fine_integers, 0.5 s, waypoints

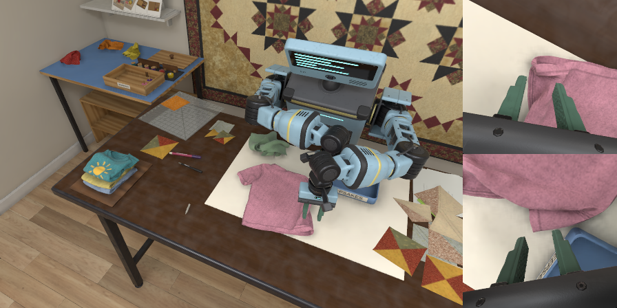R 480 96 86, 2 0 -100, -73 -68 -1, 33. L 624 104 82, 8 2 -100, 26 -97 0, 36. Base. Camera 1265 152 900, -65 -35 -68, -46 89 -1
47984,9635,8631,-28751,12451,-266,3320,62393,10357,8193,-31001,-4130,-1321,3596,0,0,0

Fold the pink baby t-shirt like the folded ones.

48144,9992,4333,-28559,12732,80,3320,62220,10281,4679,-31070,-4005,-618,3596,-1,-4,0
